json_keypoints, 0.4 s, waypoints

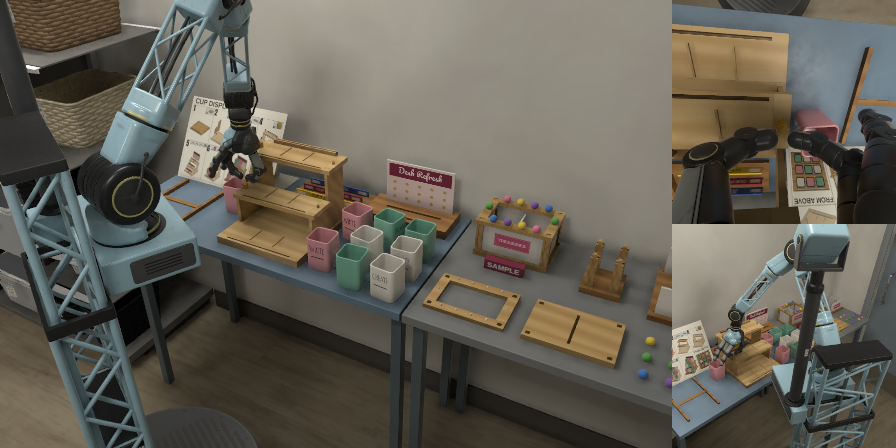R 484 361 159, -3 7 -100, -46 88 7, 11, tips 0 -20 158, 30 103 172, 0 14 160, -30 105 172. Base. Camera -137 -1249 1020, 43 74 -52, 85 -52 -3
{"arm": {"points": [488.2, 352.7, 278.5, 491.5, 347.2, 157.7, 477.3, 374.4, 160.0], "thumb": [0.0, -19.7, 158.4], "index": [30.3, 103.3, 172.1], "middle": [0.0, 14.5, 159.9], "ring": [-30.3, 104.8, 171.5]}, "base": [0.0, 0.0, 0.000]}

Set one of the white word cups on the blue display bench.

{"arm": {"points": [489.3, 353.3, 277.5, 494.9, 341.5, 156.2, 474.5, 380.6, 159.5], "thumb": [0.0, -25.4, 158.3], "index": [30.3, 123.2, 157.8], "middle": [0.0, 22.2, 159.9], "ring": [-30.3, 123.3, 157.9]}, "base": [0.1, 0.0, 0.000]}
